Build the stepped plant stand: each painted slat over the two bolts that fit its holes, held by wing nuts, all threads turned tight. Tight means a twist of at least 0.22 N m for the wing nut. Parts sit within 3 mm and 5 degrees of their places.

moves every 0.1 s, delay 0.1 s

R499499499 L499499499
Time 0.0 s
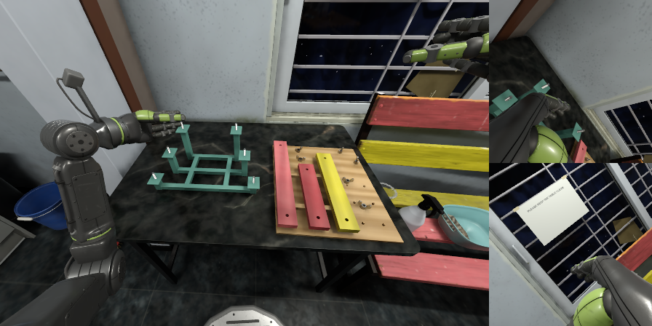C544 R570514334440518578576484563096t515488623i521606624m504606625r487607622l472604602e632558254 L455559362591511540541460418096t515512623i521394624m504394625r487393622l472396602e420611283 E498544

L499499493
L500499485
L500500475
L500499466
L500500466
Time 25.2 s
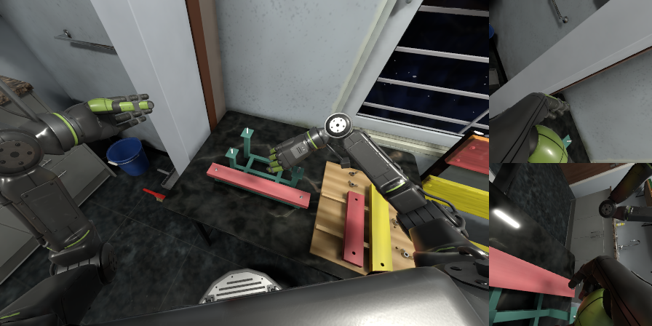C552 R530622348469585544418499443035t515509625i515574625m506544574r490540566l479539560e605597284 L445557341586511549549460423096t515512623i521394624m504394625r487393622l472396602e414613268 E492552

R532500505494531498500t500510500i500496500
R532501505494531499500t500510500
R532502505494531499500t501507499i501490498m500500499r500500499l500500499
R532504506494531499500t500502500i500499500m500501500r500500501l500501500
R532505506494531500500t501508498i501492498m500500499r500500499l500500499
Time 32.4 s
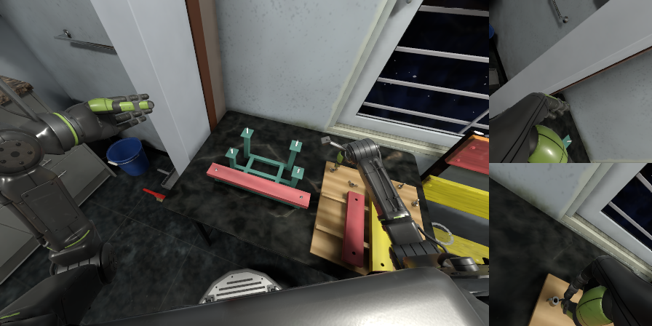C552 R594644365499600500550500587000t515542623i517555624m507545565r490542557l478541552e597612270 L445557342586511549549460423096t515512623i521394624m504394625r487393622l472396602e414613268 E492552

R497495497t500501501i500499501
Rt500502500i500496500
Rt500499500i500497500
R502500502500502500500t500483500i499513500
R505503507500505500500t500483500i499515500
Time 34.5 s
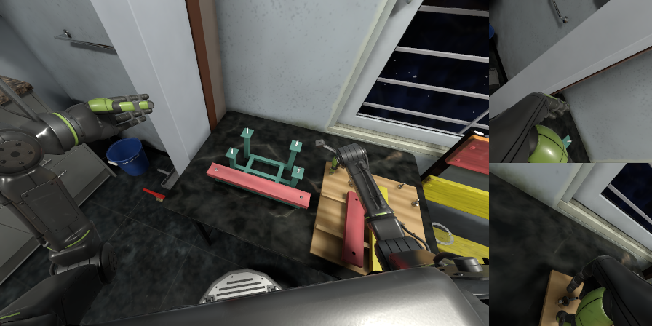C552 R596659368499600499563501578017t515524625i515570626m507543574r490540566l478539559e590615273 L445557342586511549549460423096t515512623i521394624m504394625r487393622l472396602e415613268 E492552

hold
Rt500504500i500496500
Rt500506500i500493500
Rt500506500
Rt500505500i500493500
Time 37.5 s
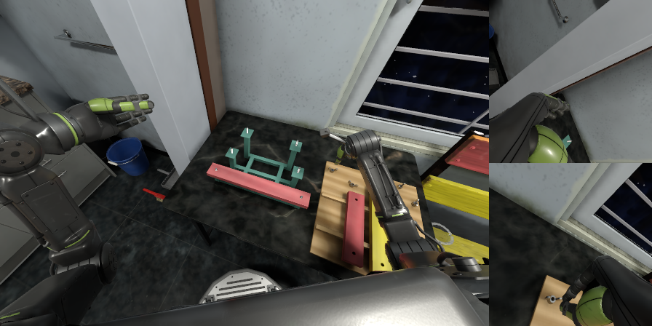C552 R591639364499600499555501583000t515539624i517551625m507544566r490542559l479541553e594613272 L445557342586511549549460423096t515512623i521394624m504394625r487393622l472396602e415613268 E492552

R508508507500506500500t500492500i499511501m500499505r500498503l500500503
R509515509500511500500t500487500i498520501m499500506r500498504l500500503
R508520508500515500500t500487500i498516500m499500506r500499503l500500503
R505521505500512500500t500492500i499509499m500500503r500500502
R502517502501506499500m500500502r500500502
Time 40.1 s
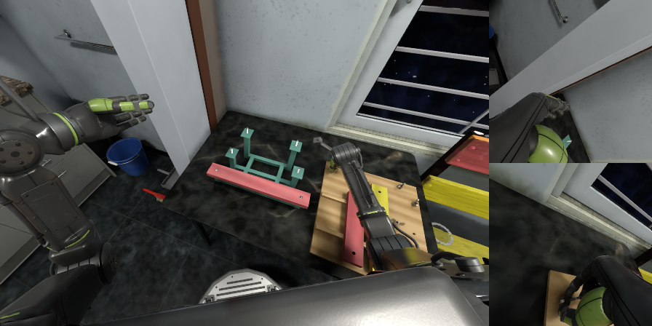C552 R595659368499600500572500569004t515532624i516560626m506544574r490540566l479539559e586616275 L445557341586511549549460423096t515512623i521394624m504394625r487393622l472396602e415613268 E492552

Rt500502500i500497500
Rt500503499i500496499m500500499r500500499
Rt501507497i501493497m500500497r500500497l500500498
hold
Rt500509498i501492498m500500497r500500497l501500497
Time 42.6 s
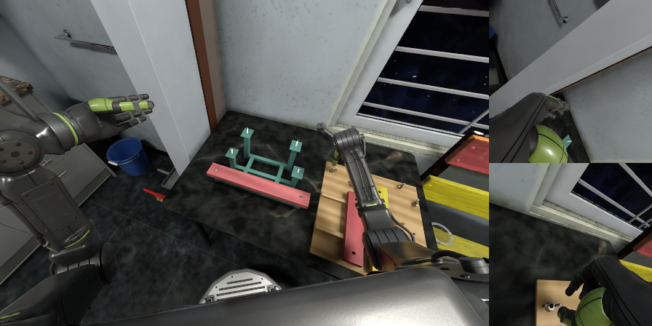C552 R595647368499600500584501555014t515526624i515567625m506544574r490540566l479539559e583615280 L445557342586511549549460423096t515512623i521394624m504394625r487393622l472396602e415613268 E492552

R500512499500505500500
hold
hold
R500498499500500500500
hold
R500504500
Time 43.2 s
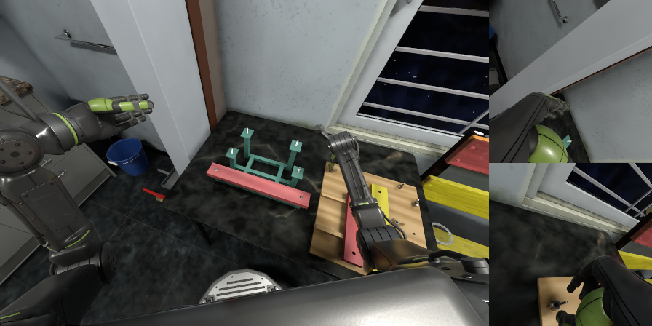C552 R595651368499600500586501551017t515524624i515569625m506544574r490540566l479539559e582616280 L445557341586511549549460423096t515512623i521394624m504394625r487393622l472396602e415613268 E492552

R500513500500501500500
R500518499
R500518499
R500512499
hold
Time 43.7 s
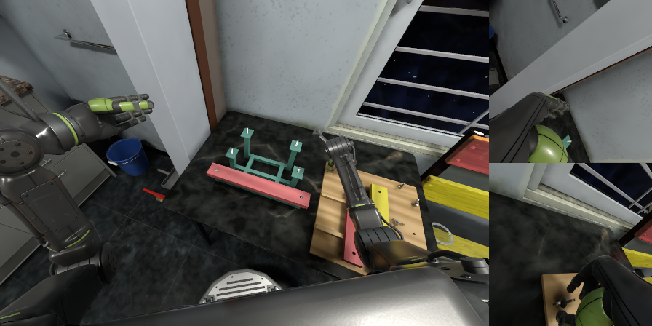C552 R595658368499600499587501550017t515524624i515569625m506544574r490540566l479539559e580617279 L445557341586511549549460423096t515512623i521394624m504394625r487393622l472396602e415613268 E492552

hold
Ri500499500
Rt500504500i500495500
hold
Ri500495500
Rt500503500i501495500
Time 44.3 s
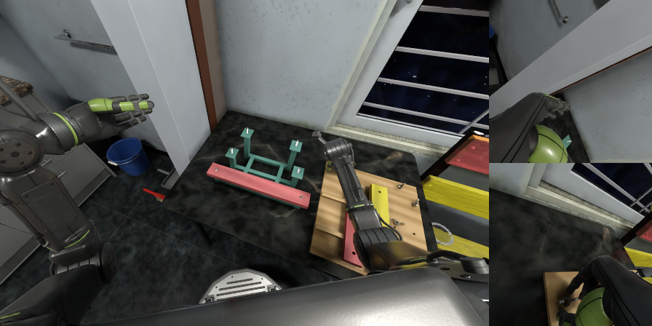C552 R595659368499600500587501550012t515527624i515565625m506544574r490540566l479539559e580617279 L445557341586511549549460423096t515512623i521394624m504394625r487393622l472396602e415613268 E492552

Rt500503500i501495500
Rt500503500i501495500
Rt500503500i500495500
Rt500503500i500495500
Rt499503500i500495500
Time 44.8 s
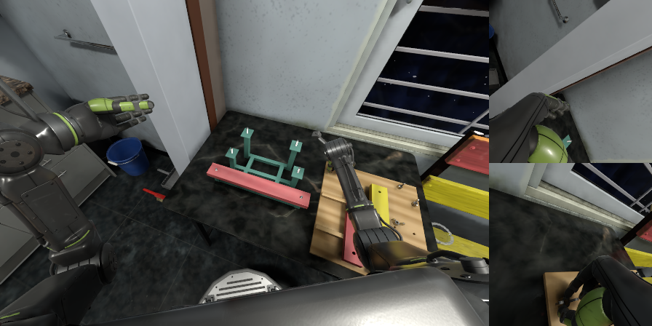C552 R595659368499600500587501550005t515531624i516558626m506544574r490540566l479539559e580617279 L445557341586511549549460423096t515512623i521394624m504394625r487393622l472396602e415613268 E492552

Rt500501500i500498499
Rt500505498i501494497m500500498r500501499l500500499
Rt501507498i501494497m500500497r500500497l501500497
Rt501508498i501493498m500500497
Rm500500497r500500497
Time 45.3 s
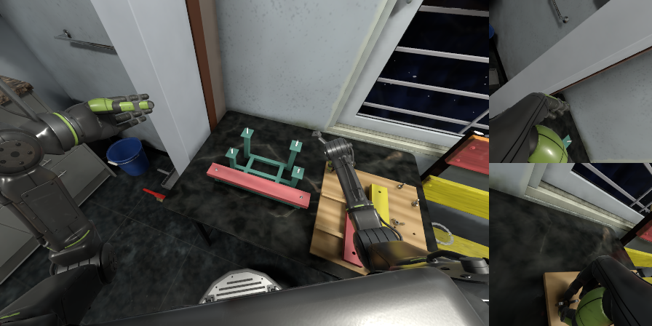C552 R595659368499600500587501550003t515532624i516556625m506544572r490540564l479539557e580617279 L445557341586511549549460423096t515512623i521394624m504394625r487393622l472396602e415613268 E492552

Rm500500497r500500497l500500498
Rm500500497l500500498
Rm500500497r500500497l500500498
R500499499
R500497499m500500497r500501498l500501498
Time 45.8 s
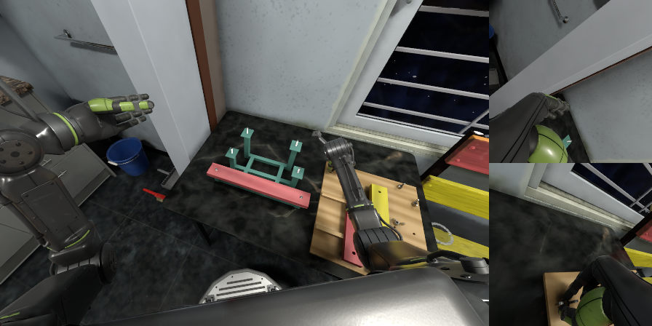C552 R595659369499600500587501550001t515533624i516555625m506544568r490540560l479539554e580617280 L445557342586511549549460423096t515512623i521394624m504394625r487393622l472396602e415613268 E492552

R500491499
R500484499
R498473497500499500500t500501500r499501499l500501499
R496463493500497500500t500502500i500498500
R495467492500496500500t499500502i499501502m500500509r500499508l500499507e509496499
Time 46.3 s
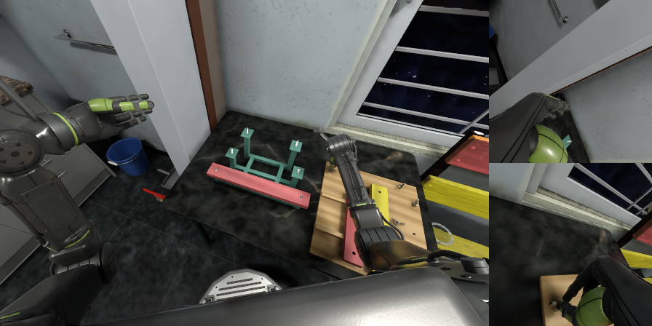C552 R594650368499600500586501551000t516537623i517551624m507544565r490541558l478541552e582616280 L445557341586511549549460423096t515512623i521394624m504394625r487393622l472396602e415613268 E492552

R496483494t500501502i500500502
Rt500503501
Rt500506500
Rt500503499i500497499
R500498501500504500500t500499499i500501500
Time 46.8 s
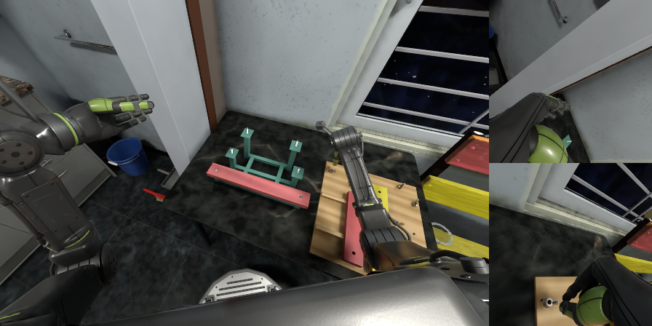C552 R593644366499600499584501553000t515540625i517552626m507544574r490540566l478539559e583616279 L445558342586511549549460423096t515512623i521394624m504394625r487393622l472396602e415613268 E492552

R501499503500509500500t500491500i499509501
R501504503500514500500t500486500i498518501
R501510503500518500500t500487500i499516500
R501514502500516500500i499510499
R500515501500510500500
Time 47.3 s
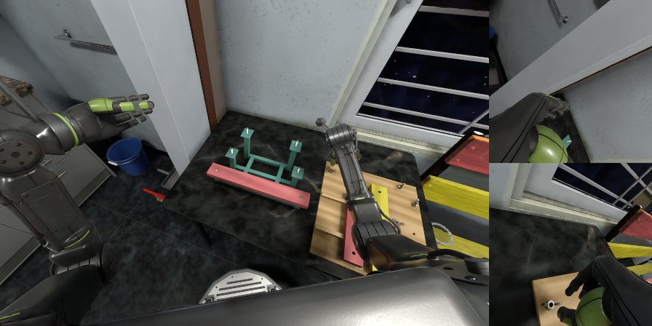C552 R594647368499600499594502533014t515526625i515567626m507544574r490540566l478540560e577615285 L445558341586511549549460423096t515512623i521394624m504394625r487393622l472396602e415613268 E492552

R500510499
R500503499
hold
hold
hold
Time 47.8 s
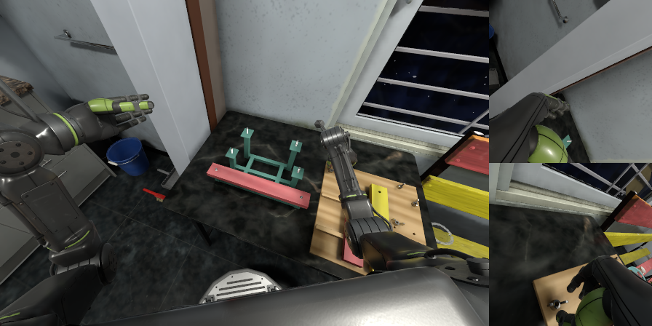C552 R594651368499600499596501528017t515524624i515569626m507544574r490540566l478540560e576615285 L445558341586511549549460423096t515512623i521394624m504394625r487393622l472396602e415613268 E492552

R500500499
R500503499501501500500
R500504499
R500504500
R500504500500500499500
R500505500
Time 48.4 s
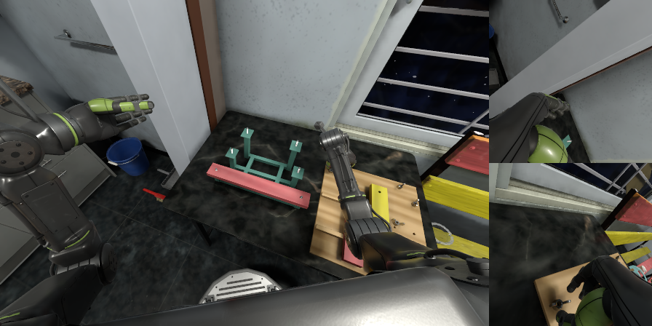C552 R594654368499600500596501527017t515524624i515569626m507544574r490540566l478540560e575616285 L445558341586511549549460423096t515512623i521394624m504394625r487393622l472396602e415613268 E492552

R500505499
R500504499
R500504499
R500504499
R499504499
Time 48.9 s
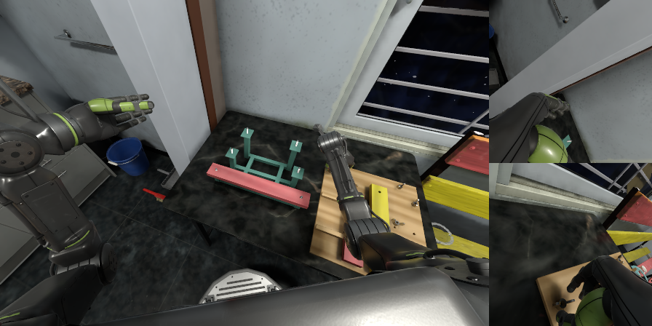C552 R594656368500600500596500527017t515524624i515569626m507544574r490540566l478540560e575616285 L445558341586511549549460423096t515512623i521394624m504394625r487393622l472396602e415613268 E492552

R499504499
R500504499
R500504499
R500504499
R500503499
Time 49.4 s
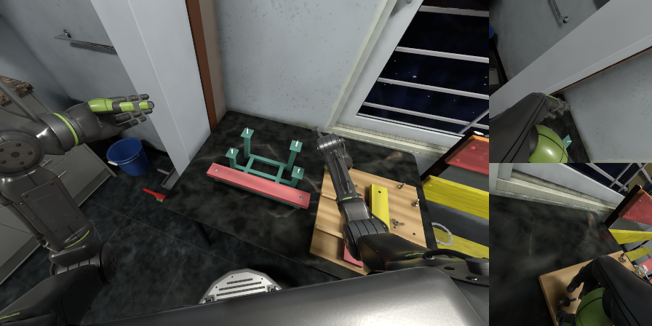C552 R594659368500600500596500527017t515524624i515569626m507544574r490540566l478540560e574616285 L445558341586511549549460423096t515512623i521394624m504394625r487393622l472396602e415613268 E492552

R500502499
R500501499
R500499499
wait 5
Rt500502500i500499500
Rt500506500i500495500
R499498499
Rt500505500i500494500
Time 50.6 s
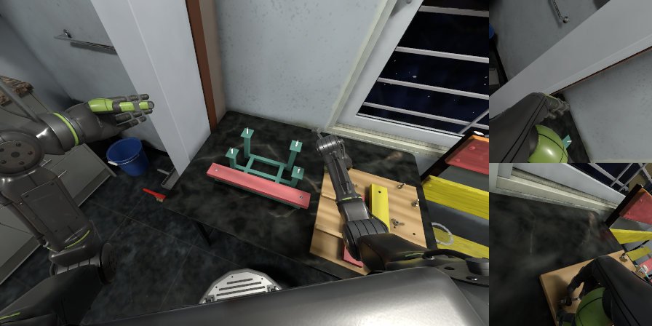C552 R594660368500600500596500527015t515526624i515569626m507544574r490540566l478540560e574616285 L445558341586511549549460423096t515512623i521394624m504394625r487393622l472396602e415613268 E492552

Rt500504500i501494500
Rt500504500i501494500
Rt500504500i501494500
Rt500505500i501494500
Rt500503499i500496499
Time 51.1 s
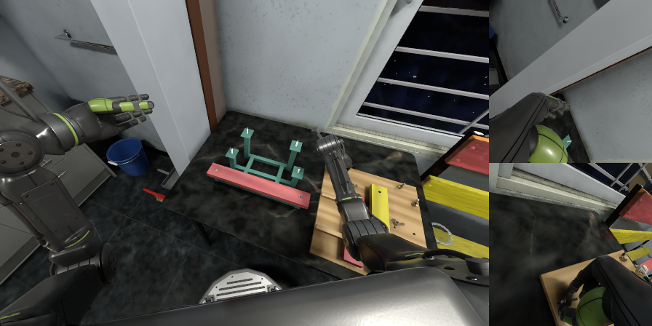C552 R594660368500600500596500527004t515533625i516560626m507544574r490540566l478540560e574616285 L445558341586511549549460423096t515512623i521394624m504394625r487393622l472396602e415613268 E492552

Rt501507497i501493497m500500497r500500497l501500498
hold
Rt500510497i501491497m500500497r500500497l501500497
Rm500500497r500500497
Rm500500497r500500497l500500498
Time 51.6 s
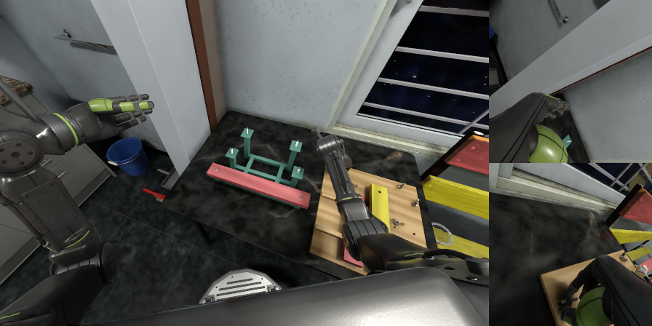C552 R594660368500600500596500527003t515534624i516559625m507544571r490540563l479540557e574616284 L445558341586511549549460423096t515512623i521394624m504394625r487393622l472396602e415613268 E492552

hold
Rt501509498m500500497r500500497l500500498
hold
Rt502509498m500500497r500501498l500501498
hold
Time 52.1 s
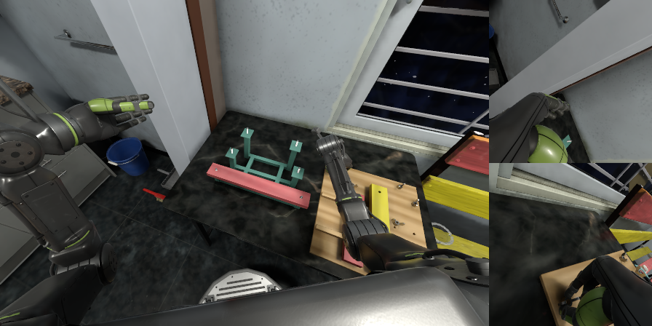C552 R594660368500600500596500527003t514534624i516559626m507544567r490540559l479540554e574616285 L445558341586511549549460423096t515512623i521394624m504394625r487393622l472396602e415613268 E492552

hold
R500496499m500500498r499501499l500501499
R500493499
R501487499
R500480498r500501499
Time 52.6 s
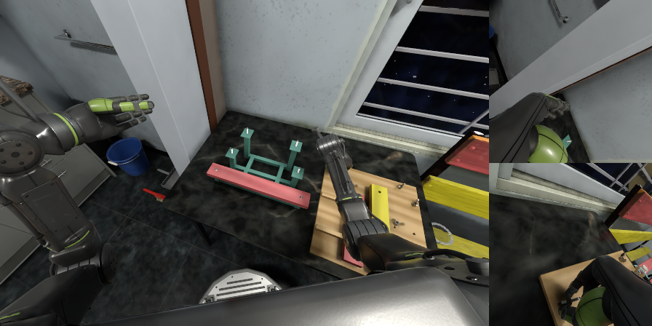C552 R594658368500600500596500527003t515534624i516559626m507544564r490541558l478541553e575616285 L445558341586511549549460423096t515512623i521394624m504394625r487393622l472396602e415613268 E492552

R497468495500498500500
R493459491500495500500
R485456485500489500500
R476457481500483500500
R469463480500477500500
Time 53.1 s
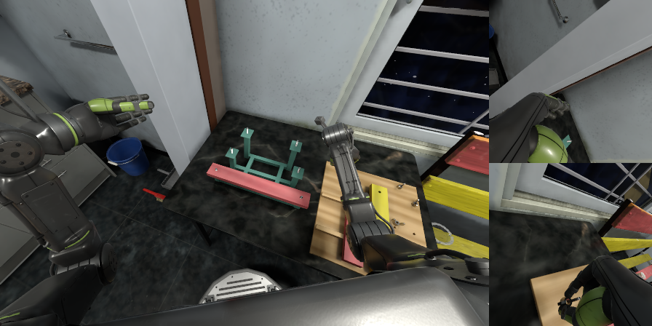C552 R589640364499600500592500538003t515534624i516559626m507544564r490542557l478541552e578617282 L445558341586511549549460423096t515512623i521394624m504394625r487393622l472396602e415613268 E492552

R464470481499474500500e510502488
R460477482499472500500e509501490
R458481484500471500500e506501492
R457485486500470500500
R457488488500470500500
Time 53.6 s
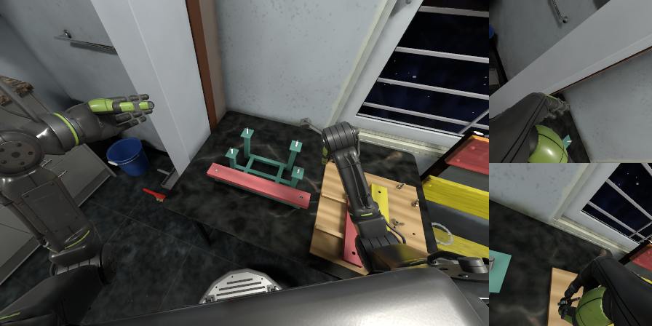C552 R569626355500600500563500578003t515534624i516559626m507544564r490542557l478541552e582618276 L445558342586511549549460423096t515512623i521394624m504394625r487393622l472396602e415613268 E492552

R457491489500470500500
R457493490499470500500
R456494492500470501500
R455495493500470501500
R455497494500470500500
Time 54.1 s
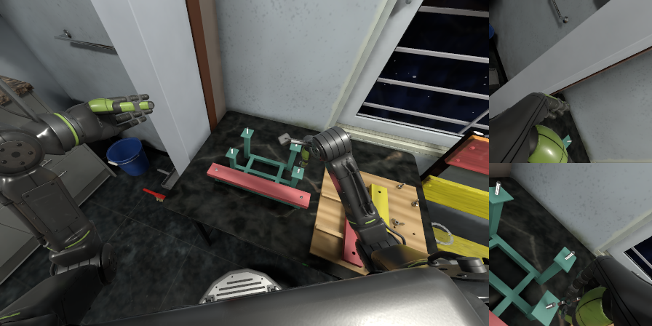C552 R546622350500600500512500599003t515534624i516559626m507544564r490542557l478541552e581618277 L445558342586511549549460423096t515512623i521394624m504394625r487393622l472396602e415613268 E492552

R456498495500470500500
R456500497500470501500
R456501498500470501500
R456502499500471501500
R455502500500471501500
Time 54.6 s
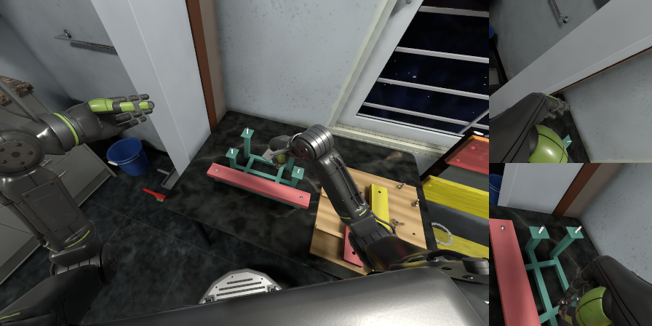C552 R522622348500600500457500590003t515534624i516559626m507544564r490542557l478541552e577616284 L445558342586511549549460423096t515512623i521394624m504394625r487393622l472396602e415613268 E492552

R455503501500470500500
R455504502500470500500
R456506504500471501500
R455507506500471501500
R455508508500471501500
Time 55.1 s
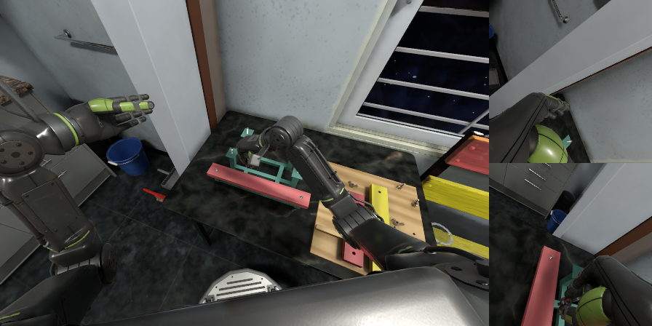C552 R498625350500600499416500554003t515534624i516559626m507544564r490542557l478541552e566611296 L445558341586511549549460423096t515512623i521394624m504394625r487393622l472396602e415613268 E492552

R456509510500472501500e472481526
R457511512501473500500e472476528
R462512514501476500500
R472513514500482501500
R482511511500489501500
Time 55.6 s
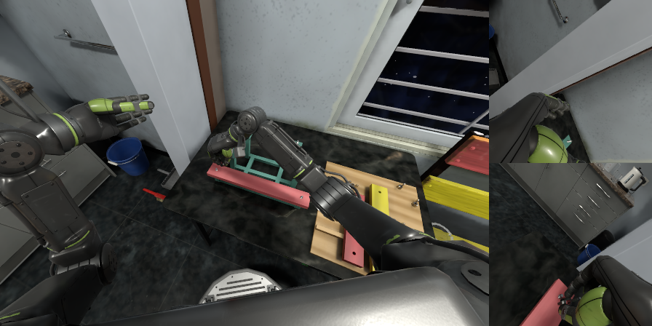C552 R475631356500600499400500507003t515534624i516559626m507544564r490542557l478541552e551600308 L445558341586511549549460423096t515512623i521394624m504394625r487393622l472396602e415613268 E492552

R492506506
R499501501501499500500
hold
R502499499
hold
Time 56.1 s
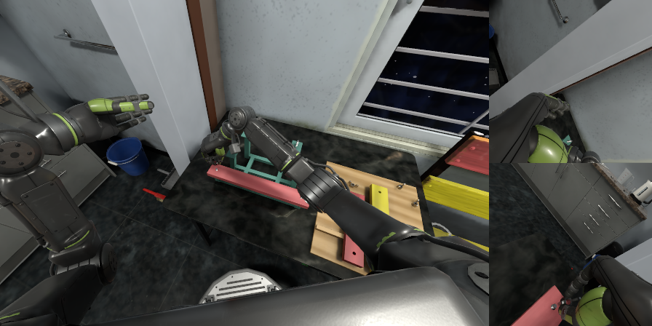C552 R472634358500600500400500500003t515534624i516559626m507544564r490542557l478541552e548598309 L445558341586511549549460423096t515512623i521394624m504394625r487393622l472396602e415613268 E492552

hold
hold
R502499499
hold
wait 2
R501500500
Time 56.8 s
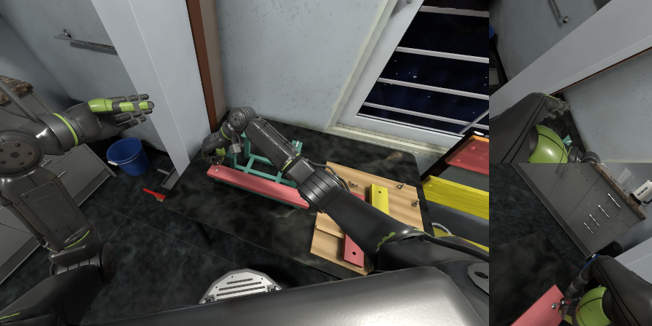C552 R472634358500600500400500501003t515534624i516559626m507544564r490542557l478541552e548599309 L445558341586511549549460423096t515512623i521394624m504394625r487393622l472396602e415613268 E492552

R501502499
R500503498
R501504498
R501505499500500501500
R501505499
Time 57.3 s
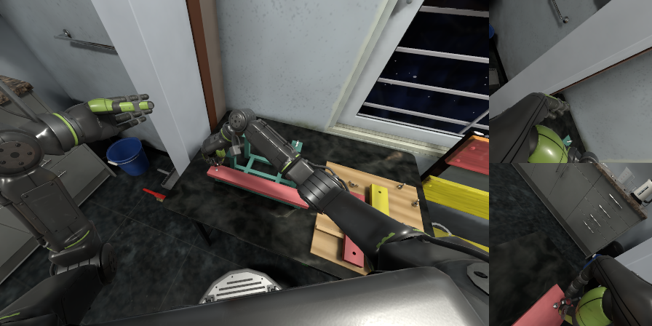C552 R472636358500600500400500501003t515534624i516559626m507544564r490542557l478541552e548599308 L445558341586511549549460423096t515512623i521394624m504394625r487393622l472396602e415613268 E492552

R501504498
R501503498
R501504499
R501504499
R501504499
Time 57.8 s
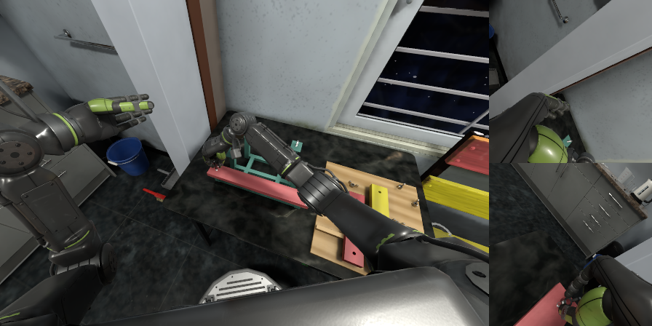C552 R472639358499600500400499501003t515534624i516559626m507544564r490542557l478541552e548600307 L445558341586511549549460423096t515512623i521394624m504394625r487393622l472396602e415613268 E492552

R501504499
R501504499
R501504499
R501504499
R501504499
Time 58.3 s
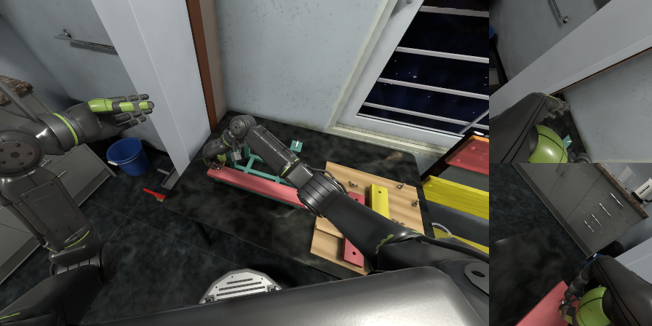C552 R472642358499600500400499501003t515534624i516559626m507544564r490542557l478541552e547601307 L445558341586511549549460423096t515512623i521394624m504394625r487393622l472396602e415613268 E492552

R501504499
R501502499
R501499499
hold
R501499499
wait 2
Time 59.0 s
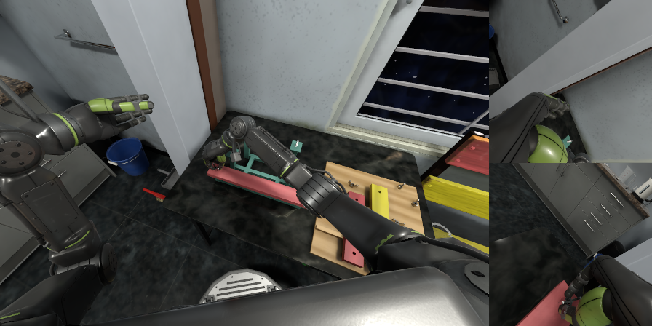C552 R472643358499600500400499501002t515534624i516559626m507544564r490542557l478541552e547601307 L445558341586511549549460423096t515512623i521394624m504394625r487393622l472396602e415613268 E492552

hold
R502499499t500506498i501494498
R502498499t500502500i500498500
R503497499t500499500i500501500
R504496499500500499500t501496500i500503500
R505496500t500494500i499505499m500500501
R506496501t500489500i500511499m500498503r500500502l501498503
R507497505i500511499m500497505r500499506l500499503
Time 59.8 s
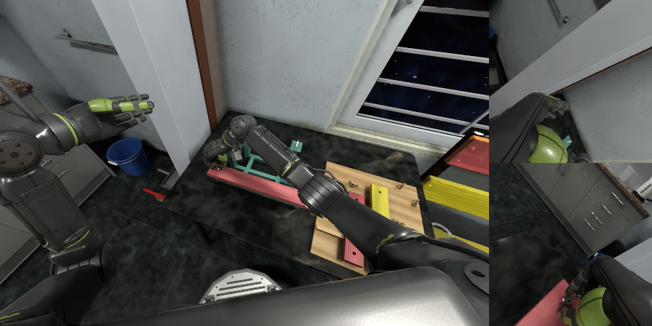C552 R474642358500600500400500501012t515528625i515567626m507544565r490542558l478541553e548601307 L445558341586511549549460423096t515512623i521394624m504394625r487393622l472396602e415613268 E492552

R509497510i500509499m499500507l500499502
R511498509i500501500m499501506l501498503
R513499506i500497500m500501505r500500502l501498503
R516499502i500494500r500500502
R518499498i500492500r500500502
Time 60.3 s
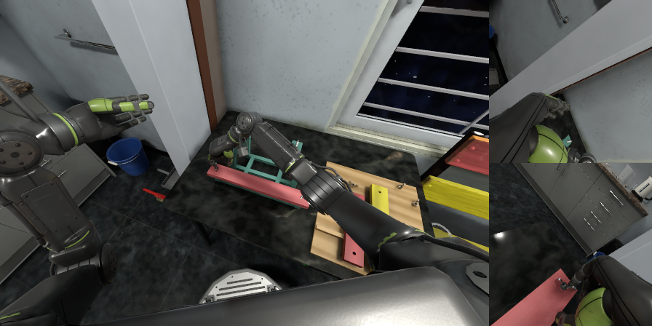C552 R479641362500600500400500500023t515522624i515578626m506543574r490541564l479538558e551600308 L445558341586511549549460423096t515512623i521394624m504394625r487393622l472396602e415613268 E492552

R517500491i500491499l500501501
R514500485i501489499r500499501
R505500481i501491499l500501501
R495499480i501494500
R487500484
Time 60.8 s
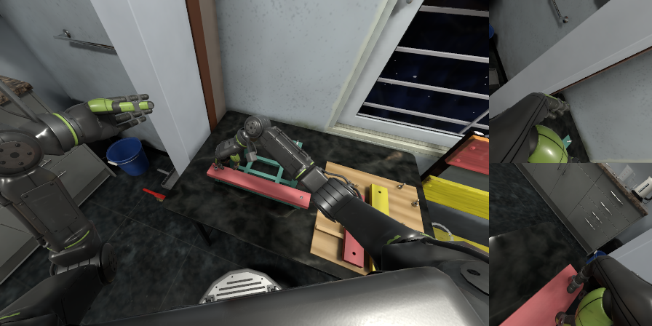C552 R482641355500600500400500501017t515522624i515566625m507543574r490540566l479539559e557604304 L445557341586511549549460423096t515512623i521394624m504394625r487393622l472396602e415613268 E492552

R484500492i500502500
R484499501i500504500
R486499507i500505500
R490499510
R495499512
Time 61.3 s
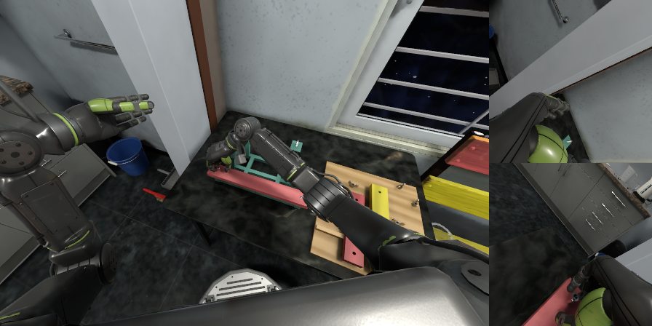C552 R475642356500600499400500501019t515523624i515571625m507543574r490540566l479539559e550602306 L445558341586511549549460423096t515512623i521394624m504394625r487393622l472396602e415613268 E492552

R501499513
R505498512
R510499509
R515499508i499499500
R518499504i499497500
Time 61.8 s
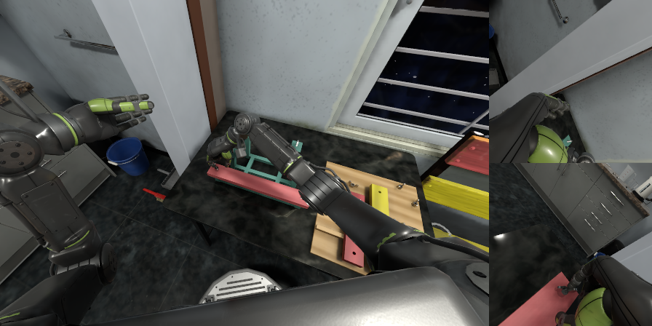C552 R477642361500600499400500500022t515523624i515576626m507543574r490540566l479539559e550600308 L445558341586511549549460423096t515512623i521394624m504394625r487393622l472396602e415613268 E492552

R519499498
R517500491i500493499
R514500485i501491499
R506500480i502491499
R497499479
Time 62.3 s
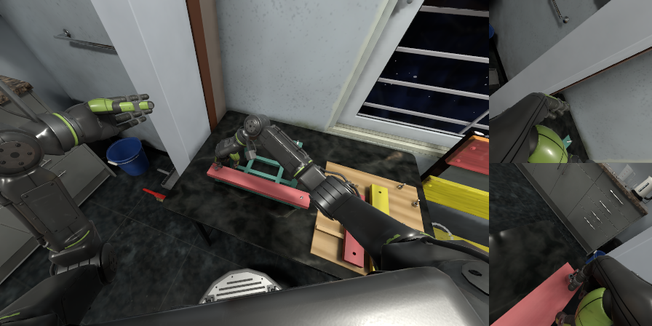C552 R483641357500600500400500501019t515522624i514570625m507543574r490540566l479539559e556604304 L445558341586511549549460423096t515512623i521394624m504394625r487393622l472396602e415613268 E492552

R488500485i501497500
R483500492
R483499500i500503501
R486499506i499504501
R491500510i500504500
